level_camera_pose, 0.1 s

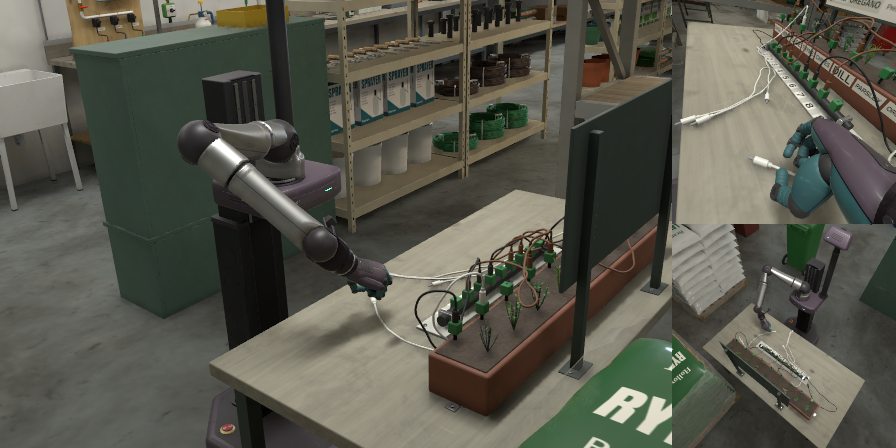R 38 795 1501, -3 90 43, 100 0 7, 6, tips 18 31 106, 18 62 108, 6 43 74, -10 40 66, -21 39 59. Base. Camera 845, -2 38 93, 100 6 0
R509699625497590543600500507006t500500500i500500500m500500500r500500500l500500500 B500500500

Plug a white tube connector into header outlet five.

R509699625497591542600500507006l500500501
